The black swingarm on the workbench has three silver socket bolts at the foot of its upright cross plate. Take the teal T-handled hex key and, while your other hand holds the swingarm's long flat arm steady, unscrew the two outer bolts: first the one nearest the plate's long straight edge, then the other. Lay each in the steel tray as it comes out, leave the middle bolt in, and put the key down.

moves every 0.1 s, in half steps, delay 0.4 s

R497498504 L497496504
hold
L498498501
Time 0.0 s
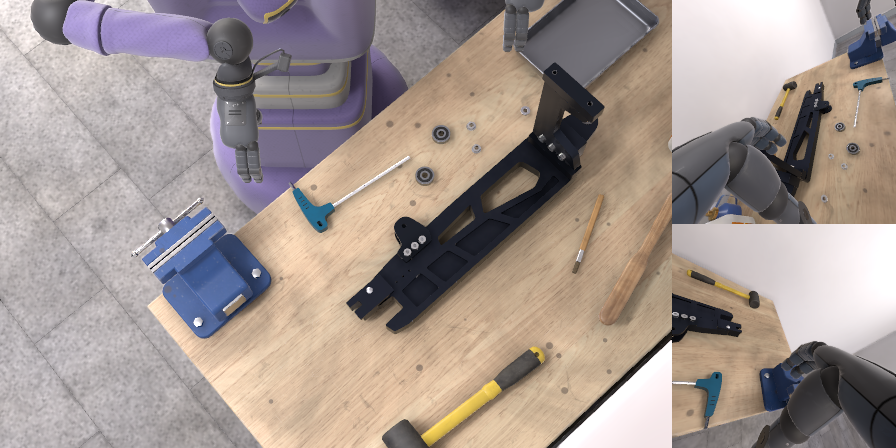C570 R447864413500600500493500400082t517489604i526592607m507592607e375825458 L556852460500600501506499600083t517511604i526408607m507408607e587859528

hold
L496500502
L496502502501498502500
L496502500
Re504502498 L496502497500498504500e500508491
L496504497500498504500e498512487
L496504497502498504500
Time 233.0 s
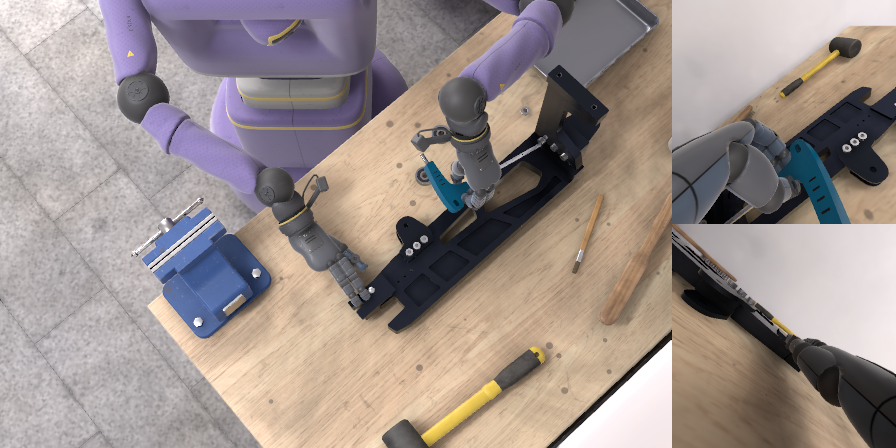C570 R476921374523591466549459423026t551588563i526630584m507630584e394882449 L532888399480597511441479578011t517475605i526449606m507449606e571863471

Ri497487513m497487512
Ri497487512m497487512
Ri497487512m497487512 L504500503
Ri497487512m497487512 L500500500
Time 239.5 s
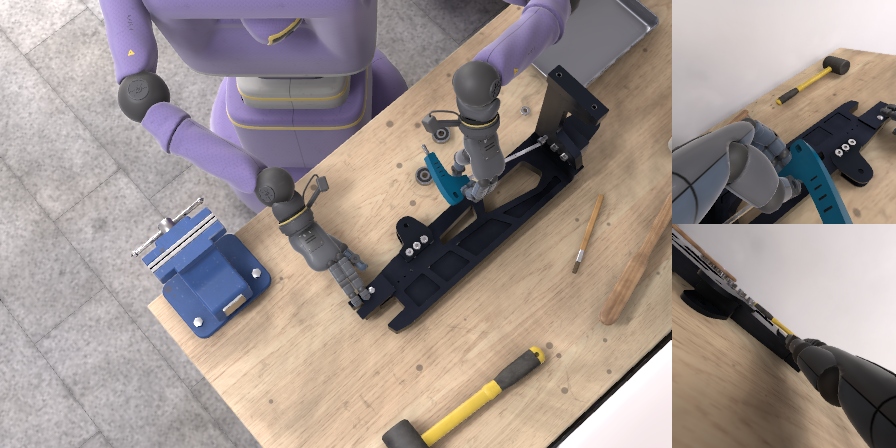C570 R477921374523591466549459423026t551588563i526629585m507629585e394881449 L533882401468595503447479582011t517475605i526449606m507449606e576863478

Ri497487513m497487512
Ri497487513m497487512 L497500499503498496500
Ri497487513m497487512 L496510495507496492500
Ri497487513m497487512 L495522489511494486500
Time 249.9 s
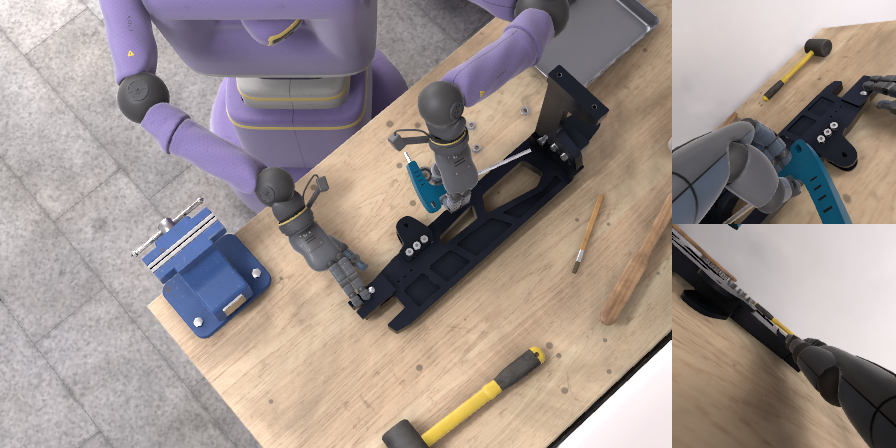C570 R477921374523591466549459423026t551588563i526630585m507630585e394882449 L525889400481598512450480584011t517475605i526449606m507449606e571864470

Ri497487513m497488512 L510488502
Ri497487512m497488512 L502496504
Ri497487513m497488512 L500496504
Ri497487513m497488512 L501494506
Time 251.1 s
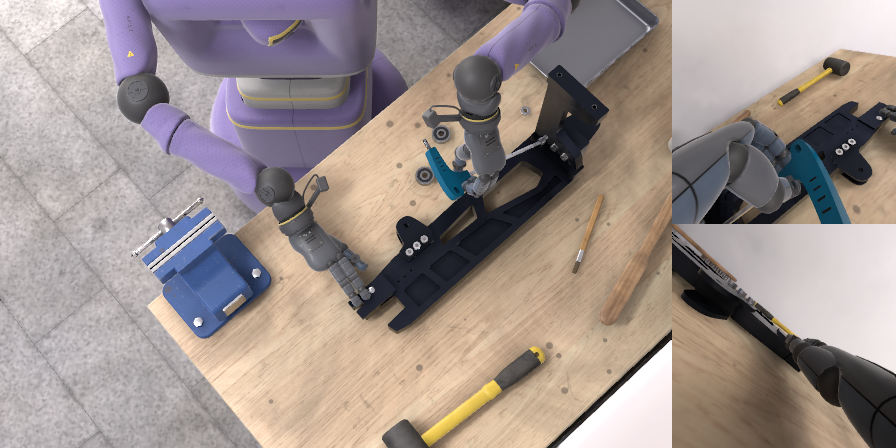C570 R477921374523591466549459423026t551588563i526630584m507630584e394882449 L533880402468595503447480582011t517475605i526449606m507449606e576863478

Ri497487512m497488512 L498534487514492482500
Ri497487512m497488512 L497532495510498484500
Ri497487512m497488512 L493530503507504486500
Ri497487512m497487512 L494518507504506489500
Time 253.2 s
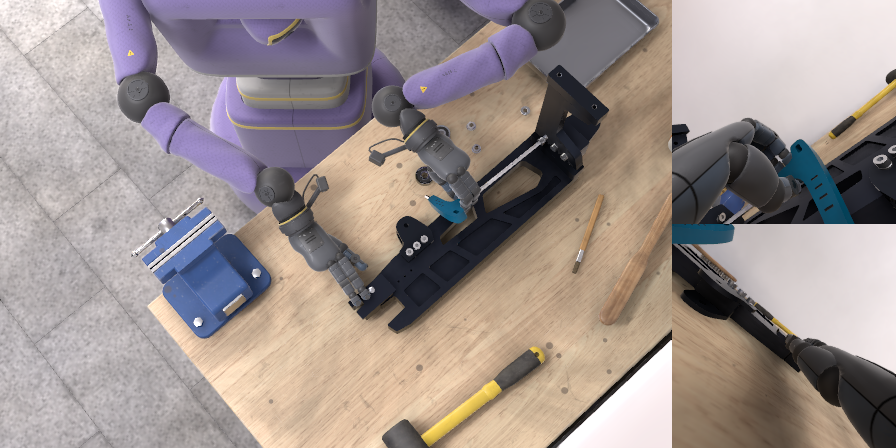C570 R477921374523591466549459423026t551588563i526630585m507630585e394881449 L533896398548568444451573547011t517475605i526449606m507449606e569872468

Ri497487512m497488512 L479490497535510528500
Ri497487512m497488512 L483484506547514538500
Ri497487513m497487512 L486482509557518546500e524468526
Ri497487513m497487512 L490478511562520552500
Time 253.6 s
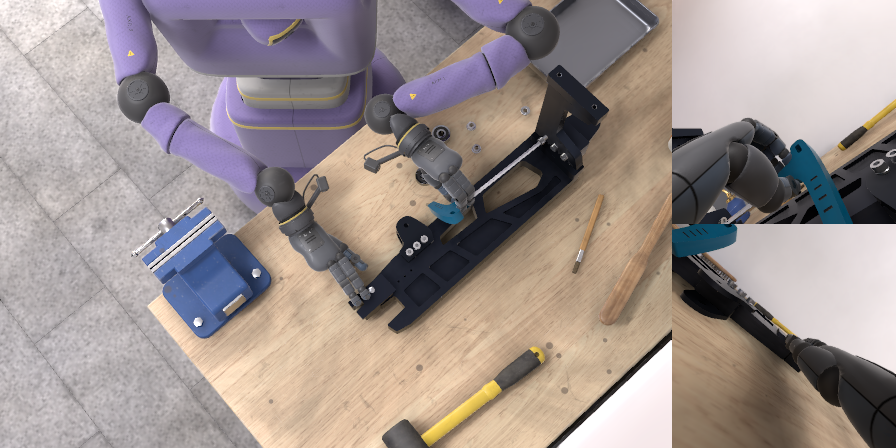C570 R477921374523591466549459423026t551588563i526630585m507630585e394882449 L529896397544573449449568553011t517475605i526449606m507449606e566872465

Ri497487512m497488512 L492476511563522554500
Ri497487512m497488512 L494476510560520551500
Ri497487512m497488512 L500478509545516543500
Ri497487512m497488512 L507478506526508532500
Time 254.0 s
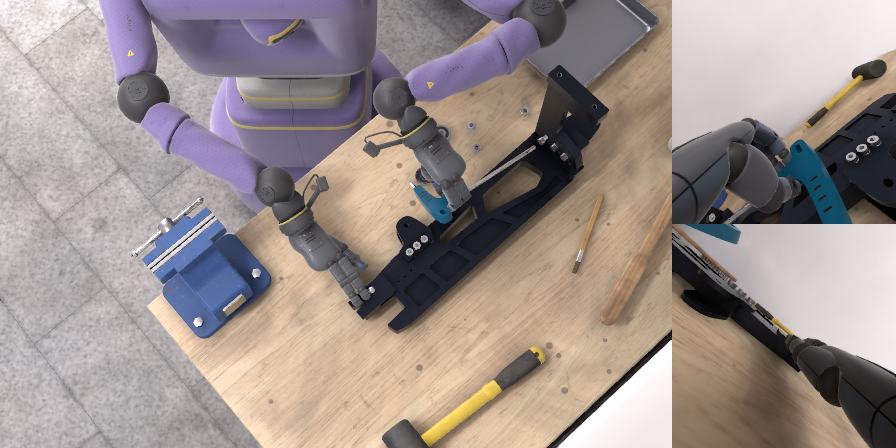C570 R477921374523591466549459423026t551588563i526630585m507630585e394882449 L526893400510598483442520579011t517475605i526449606m507449606e570866469

Ri497487512m497488512 L519472502508498525500
Ri497487512m497488512 L526466499494492520500
Ri497487512m497488512 L528468498489490519500
Ri497487512m497488512 L524474500492492515500
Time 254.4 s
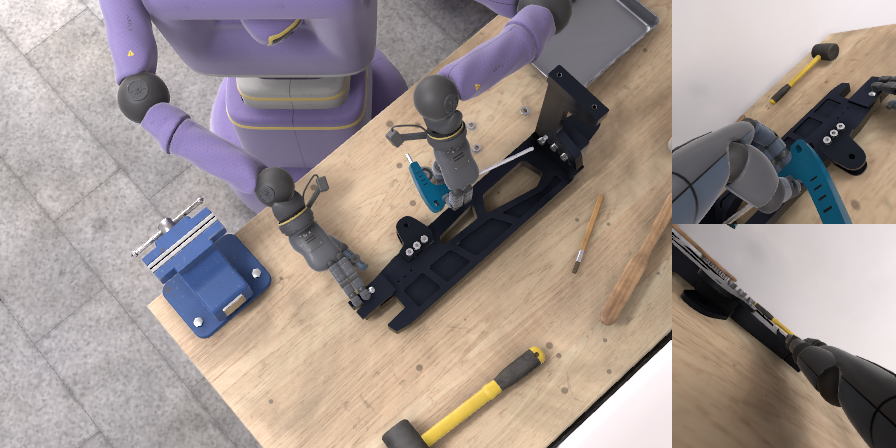C570 R477921374523591466549459423026t551588563i526630585m507630585e394882449 L526889401483598510450483585011t517475605i526449606m507449606e572864472

Ri497487512m497488512 L514484502495494509500
Ri497487512m497488512 L505492502
Ri497487512m497488512 L502496504
Ri497487512m496488512 L502494504
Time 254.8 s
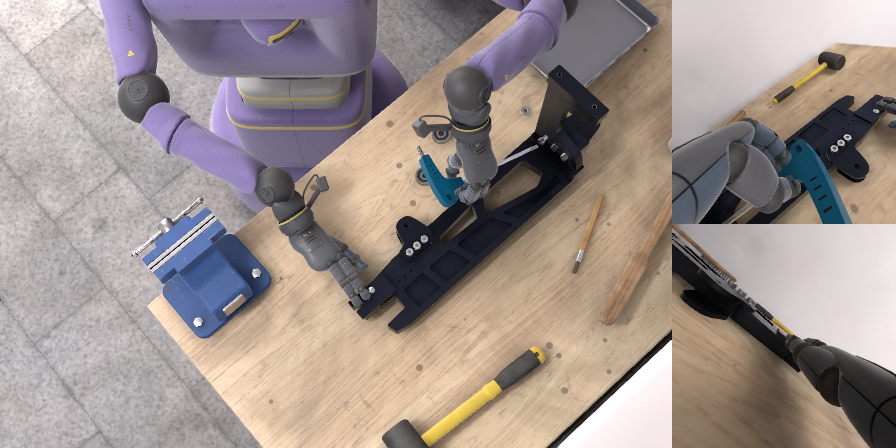C570 R477921374523591466549459423026t551588563i526630585m507630585e394882449 L531883401469595504447479583011t517475605i526449606m507449606e575864477

Ri497487512m496488512 L501492506
Ri497487512m496488512 L501490506
Ri497487512m496488512 L498488505
Ri497487512m496488512
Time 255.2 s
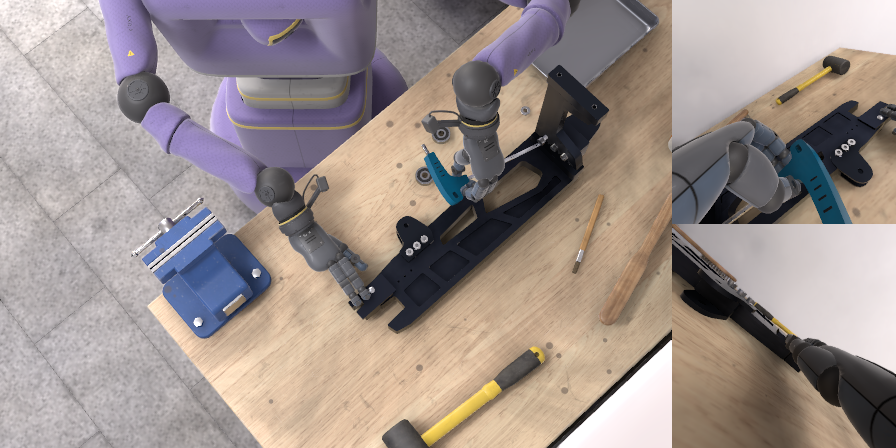C570 R477921374523591466549459423026t551588563i526630585m507630585e394882449 L532882401467595503447479582011t517475605i526449606m507449606e576864478

Ri497487512m496488512 L498498501503500496500
Ri497487512m496488512 L496506497506498493500
Ri496487512m496488512 L496518491508496489500
Ri496487512m496488512 L496528486513494485500
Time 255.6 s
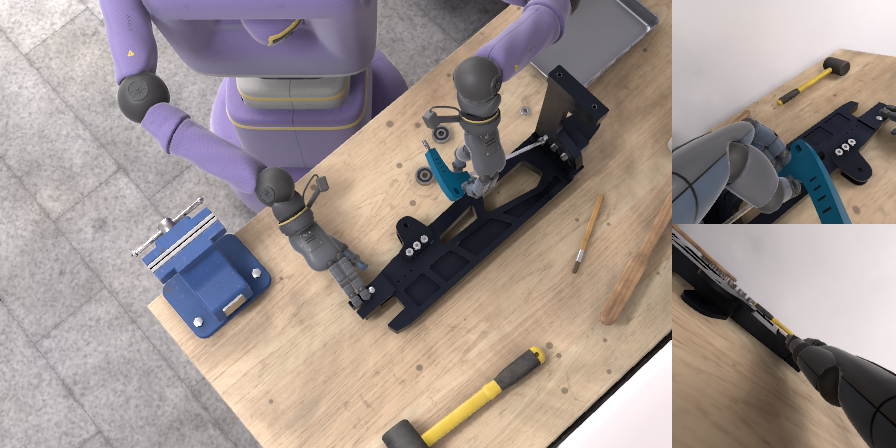C570 R477921374523591466549459423026t551588563i526630585m507630585e394882449 L533880402468595503447479582011t517475605i526449606m507449606e576864478

Ri496488512m496488512 L498532486514492482500e478494468
Ri496488512m496488512 L499532489512494483500
Ri496488512m496488512 L496530497508500485500
Ri496487513m496488512 L494526505507504486500
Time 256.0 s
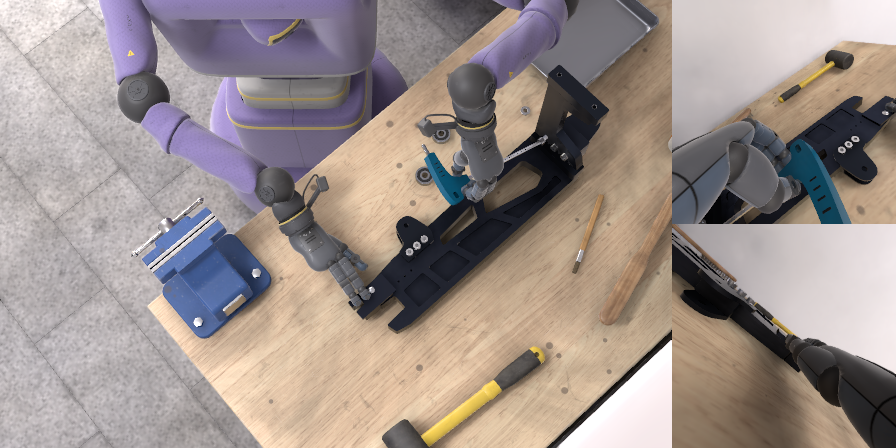C570 R477921374523591466549459423026t551588563i526630585m507630585e394882449 L532884400474596508443479580011t517475605i526449606m507449606e573864474

Ri496487513m496487512 L494514507
Ri496487513m496487512
Ri496487513m496487513
Ri496487513m496487512
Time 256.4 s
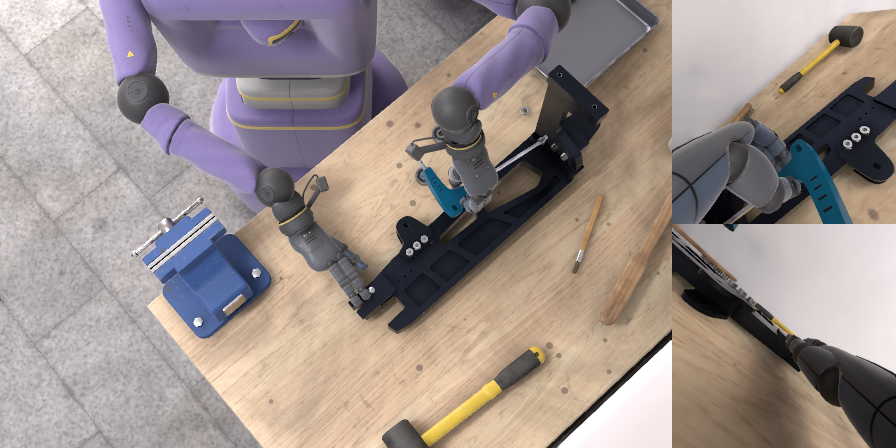C570 R477921374523591466549459423027t551588563i526630584m507630584e394882449 L532891399485598514440480578011t517475605i526449606m507449606e570863470

Ri496487513m496488512 L500500504498500496500
Ri496487513m496487512 L498510505490500487500
Ri496487513m496487512 L496516506477500475500
Ri496487513m496487512 L499514507460494466500
Ri496487513m496487512 L502508504446490457500
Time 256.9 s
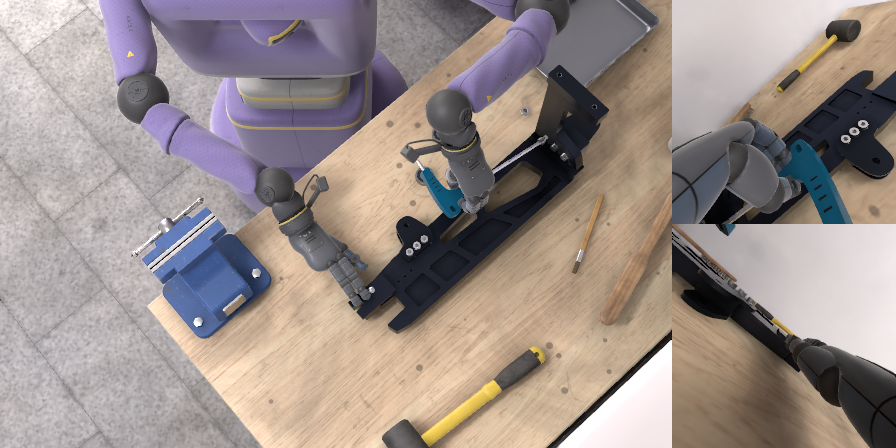C570 R477921374523591466549459423026t551588563i526630584m507630584e394882449 L531892399487598514440482578011t517475605i526449606m507449606e570864470

Ri496487513m496487512 L504506503439490451500
Ri496487513m496487512 L504506503437490450500
Ri496487513m496487512 L501506502438492454500e489524485
Ri496487513m496487512 L499506503446492457500
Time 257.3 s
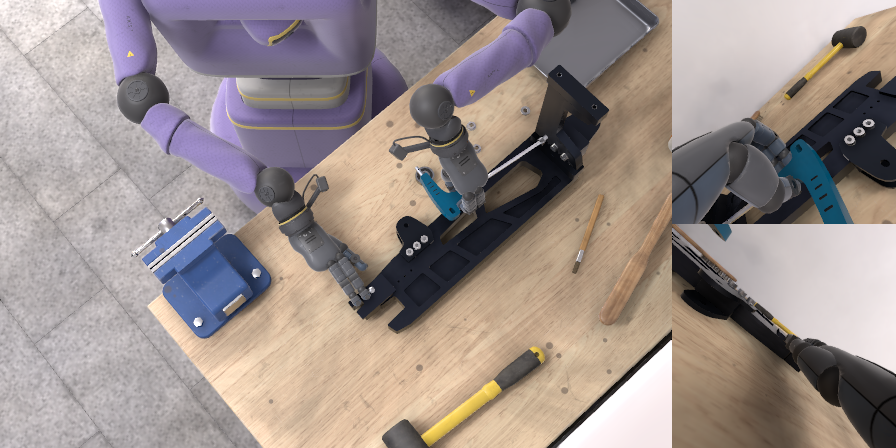C570 R477921374523591466549459423026t551588563i526630585m507630585e394882449 L532895399511599487437517576011t517475605i526449606m507449606e571866471

Ri496487513m496487512 L498504505458494467500
Ri496487512m496487512 L495502504472498478500
Ri496487512m496487512 L489500496491498491500
Ri496487512m496487512 L481498489509500505500
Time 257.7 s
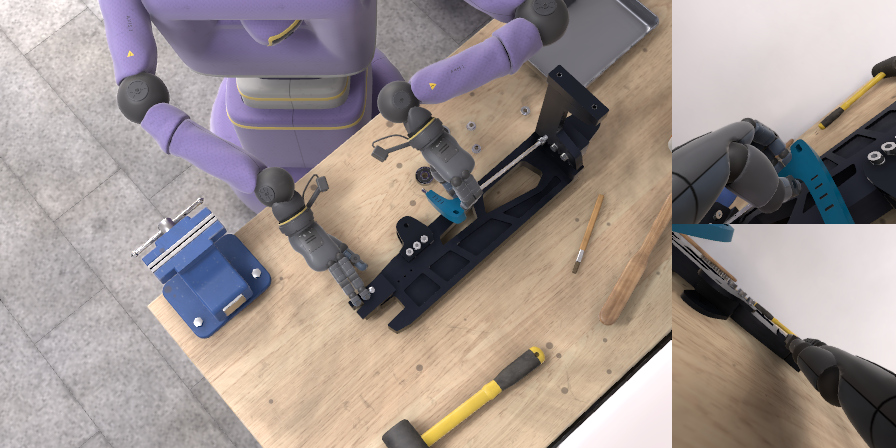C570 R477921374523591466549459423026t551588563i526630585m507630585e394882449 L533896398543575450447566553011t517475605i526449606m507449606e569871468

Ri496487512m496488512 L476492491526506518500
Ri496487513m496487512 L480488501539512530500
Ri496487513m496487513 L486484507551516542500e519468522
Ri496487513m496487513 L487480510559518549500
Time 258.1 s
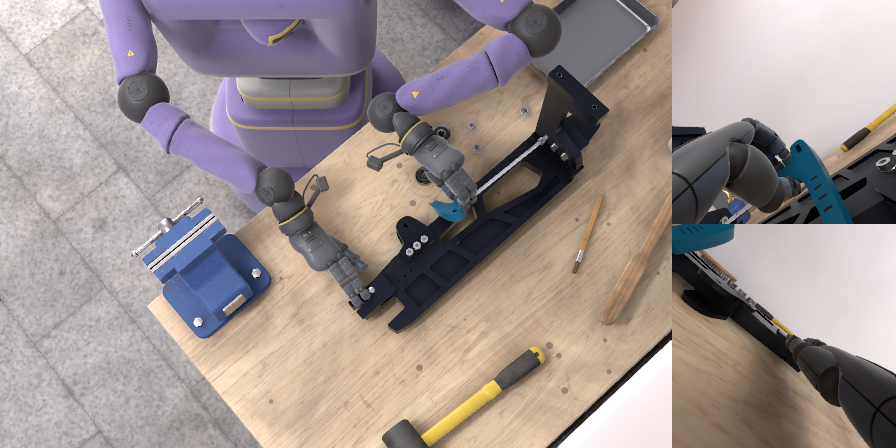C570 R477921374523591466549459423026t551588563i526629585m507629585e394882449 L532896397550565443452576545011t517475605i526449606m507449606e566873465

Ri496487513m496487512 L490476511562520552500
Ri496487513m496487512 L492478511563522554500
Ri496487513m496487512 L495476509556520549500
Ri496487513m496487512 L502478508540514538500
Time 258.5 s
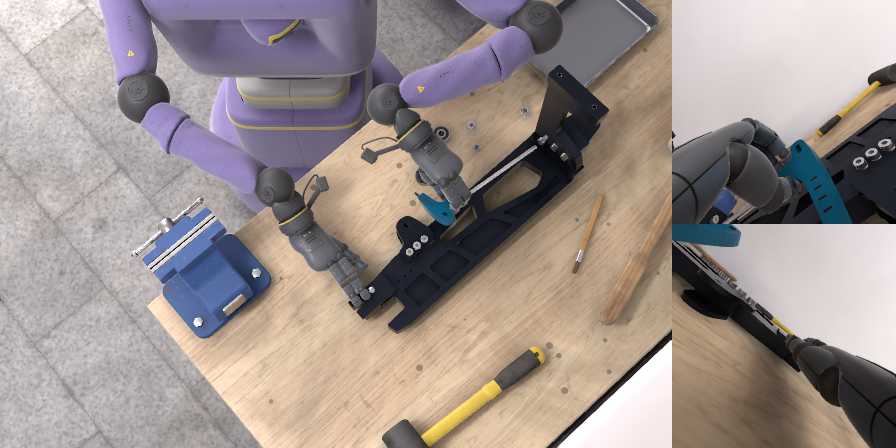C570 R477921374523591466549459423026t551588563i526630585m507630585e394882449 L527895398527590465443544569011t517475605i526449606m507449606e570867469

Ri496487513m496487512 L512478506520506528500
Ri496487513m496487512 L522472500502496523500
Ri496487512m496487512 L528466498492490520500
Ri496487512m496487512 L526468499489490519500
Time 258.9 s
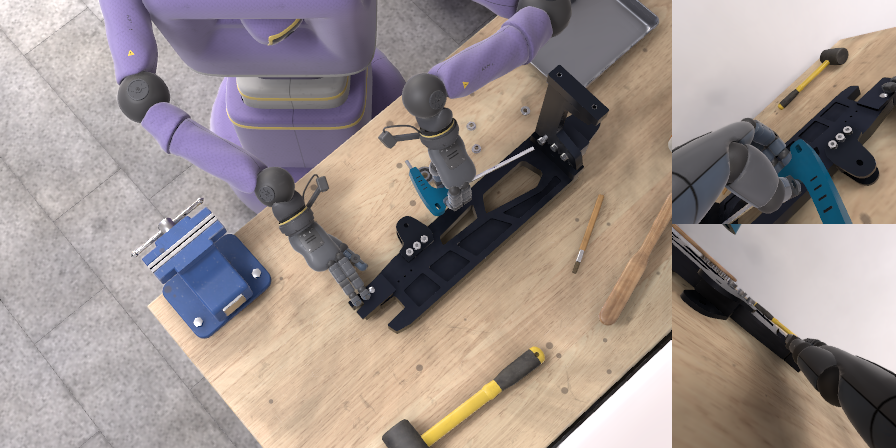C570 R477921374523591466549459423026t551588563i526630585m507630585e394882449 L526890401487599508449486585011t517475605i526449606m507449606e571864471

Ri496487512m496488512 L520474499491492513500
Ri496487512m496488512 L512486501496496506500
Ri496487512m496488512 L504494503
Ri496487513m496488512 L502498504
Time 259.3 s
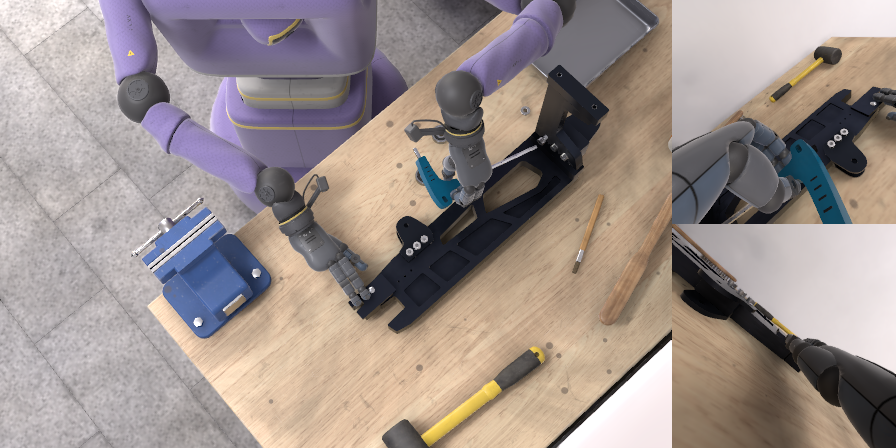C570 R477921374523591466549459423026t551588563i526630585m507630585e394882449 L530884401472596506448480583011t517475605i526449606m507449606e575864476

Ri496487513m496488512 L501496506
Ri496487513m496488512 L501492506
Ri496487513m496487512 L501488506
Ri496487513m496487512 L500488504
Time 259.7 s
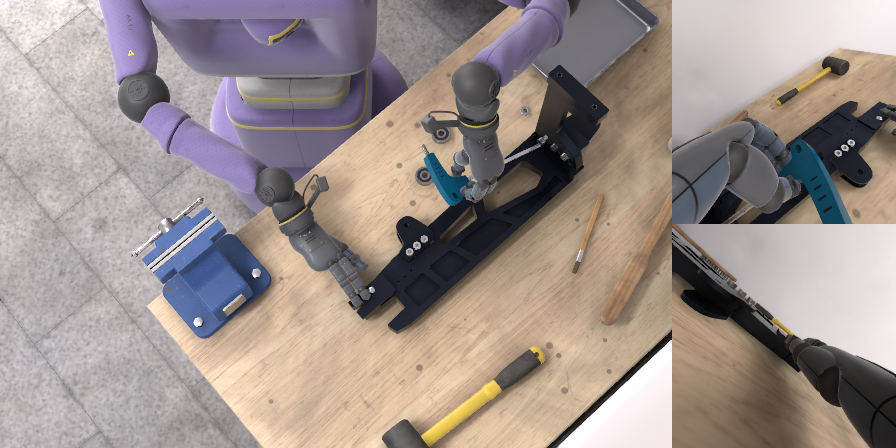C570 R477921374523591466549459423026t551588563i526630585m507630585e394882449 L532882401468595503447480582011t517475605i526449606m507449606e576864478

Ri496487513m496487512
Ri496487513m496487512 L497498499503498496500
Ri496487513m496487512 L496508495507496492500
Ri496487513m496487512 L495522489511494486500
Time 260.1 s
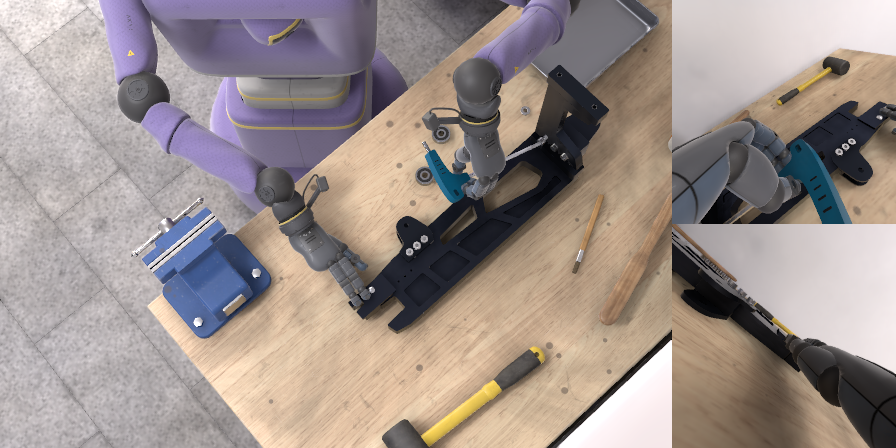C570 R477921374523591466549459423026t551588563i526630584m507630584e394882449 L533881402468595503447480582011t517475605i526449606m507449606e576864478

Ri496487513m496487512 L496530486513494485500e478492468
Ri496487513m496487512 L498534486513492485500
Ri496487513m496487512 L498532492510496484500
Ri496487513m496487512 L494530501509502482500
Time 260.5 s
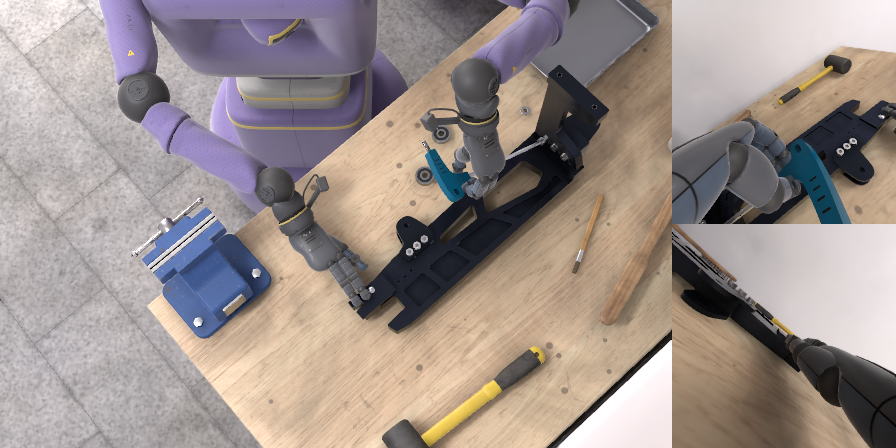C570 R477921374523591466549459423026t551588563i526630585m507630585e394882449 L533882401471596505445479581011t517475605i526449606m507449606e574864475

Ri496487513m496487512 L493522508507504486500
Ri496487513m496487512 L496510506
Ri496487513m496487512
Ri496487513m496487512
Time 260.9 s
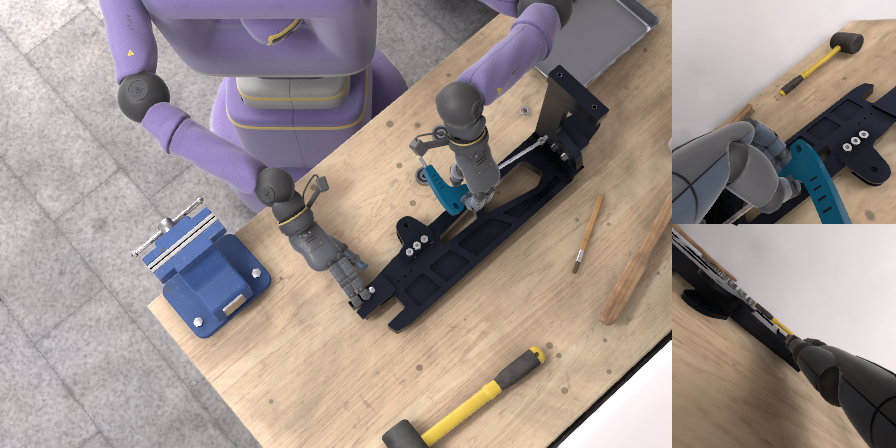C570 R477921374523591466549459423026t551588563i526630585m507630585e394881449 L532889399482598512440479577011t517475605i526449606m507449606e570863470

Ri496487513m496487512
Ri496487513m496487512 L500504504496500495500
Ri496487513m496487512 L498514505486500485500
Ri496487513m496487512 L499516507471498472500
Ri496487513m496487512 L501510506455494462500
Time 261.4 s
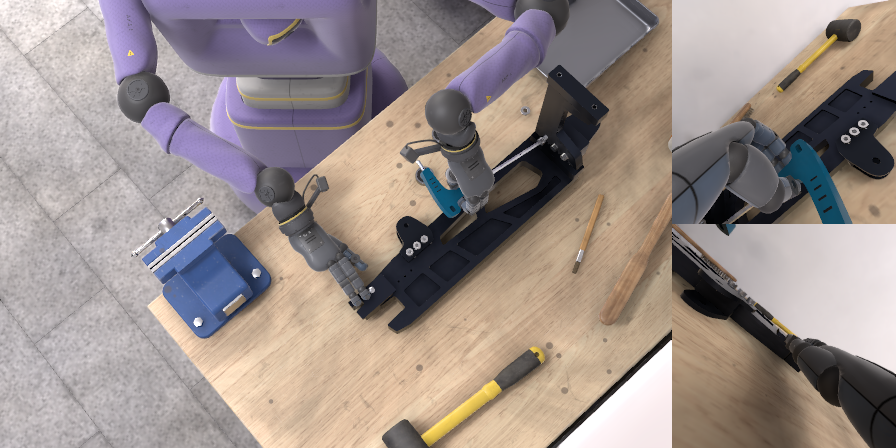C570 R477921374523591466549459423026t551588563i526630585m507630585e394881449 L531891399487598514440481578011t517475605i526449606m507449606e570864469

Ri496487513m496487512 L502508504444490456500
Ri496487513m496487512 L504506503437488452500
Ri496487513m496487512 L504506503437490450500
Ri496487513m496487512 L501506502442492452500e487524482
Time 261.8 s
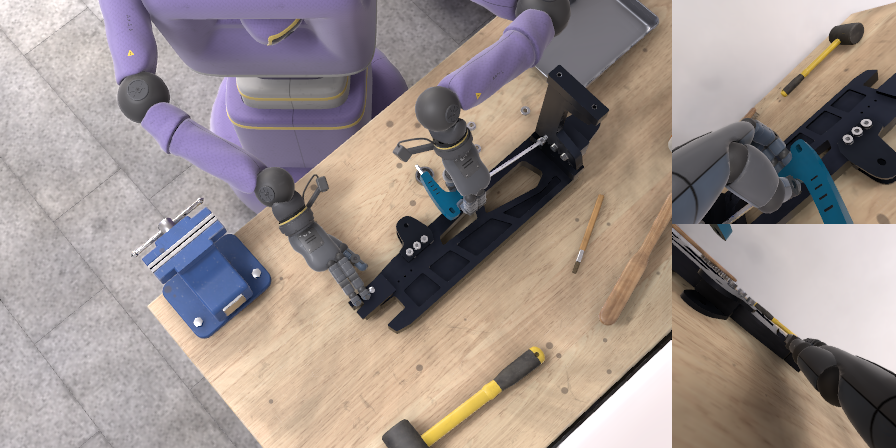C570 R477921374523591466549459423026t551588563i526630585m507630585e394881449 L531894399501600499438501579011t517475605i526449606m507449606e571866471

Ri496487513m496487512 L499506503450494460500
Ri496487513m496487512 L498504505461496470500
Ri496487513m496487512 L493502503478498482500
Ri496487513m496487512 L487498495497498495500
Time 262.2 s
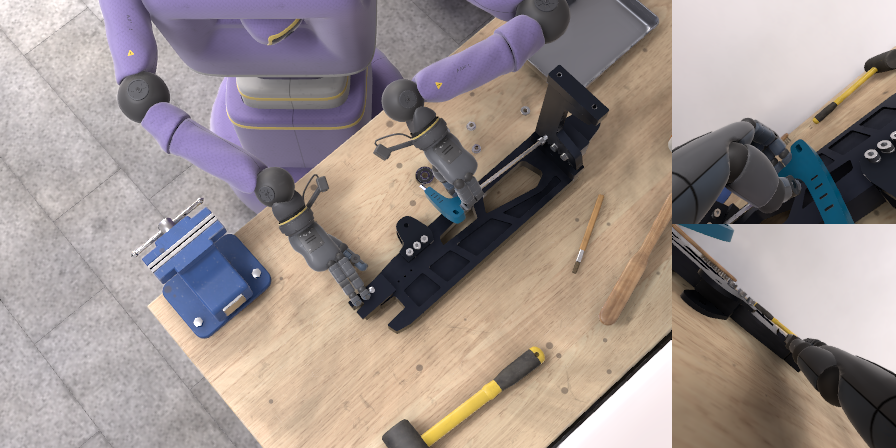C570 R477921374523591466549459423026t551588563i526630585m507630585e394882449 L533896398535584458443555561011t517475605i526449606m507449606e570871469

Ri496487513m496487512 L480496490515502508500
Ri496487513m496487512 L477492493529508524500
Ri496487513m496487512 L481488502541512536500e512474512
Ri496487513m496487512 L486482509554516543500e519468522
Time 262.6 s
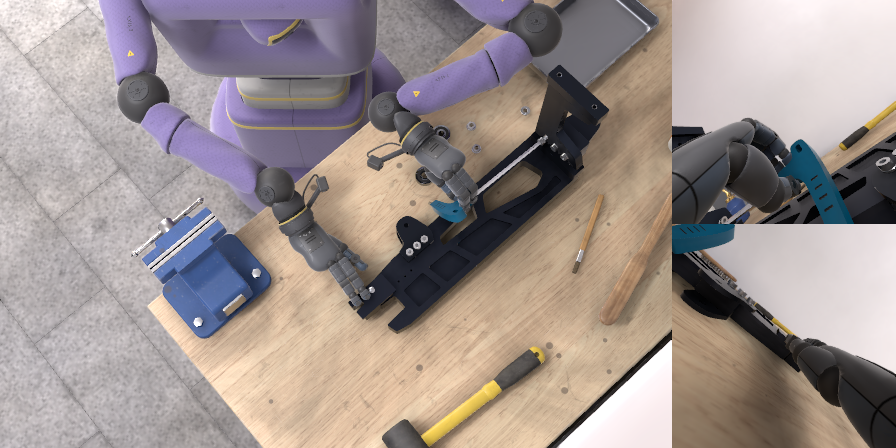C570 R477921374523591466549459423026t551588563i526630585m507630585e394882449 L532896398550565443453576545011t517475605i526449606m507449606e567873466

Ri496487513m496487512 L487478510561520549500e521470525
Ri496487512m496487512 L492476511562522552500e514474520
Ri496487512m496487512 L494476510563522554500e508480512
Ri496487513m496487512 L498476510551518547500
